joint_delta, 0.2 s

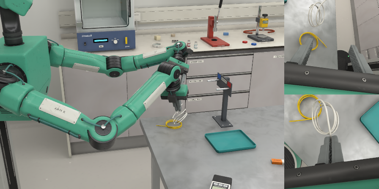R joints 67 14 -50 76 -120 91 -23, 737 -29 1029, 24 32 -92, 93 -35 11, 3. L joints 68 22 -33 49 -79 106 -48, 736 185 1074, -24 -81 -53, -90 -3 44, 72. Torso joints 659. Camera 585 -1382 1651, 0 93 -38, 100 0 -2

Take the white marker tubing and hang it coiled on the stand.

R528479492493526511433498 L494498499512501493507500
